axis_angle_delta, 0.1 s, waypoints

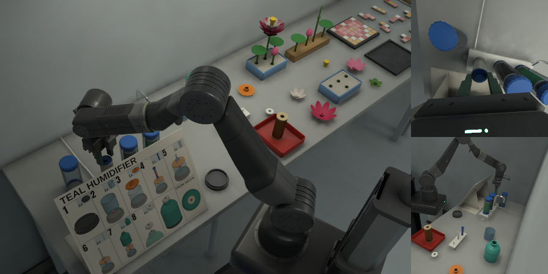R 636 110 165, 0 0 -100, -4 -100 0, 36. Base. Camera -10 719 1251, 29 -59 -75, -86 -51 6

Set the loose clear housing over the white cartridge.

position: 1.0 0.7 2.7; rotation: -0.45 -0.89 -0.01 0.4; gripper: 7.6
base: 0.0 0.0 0.0
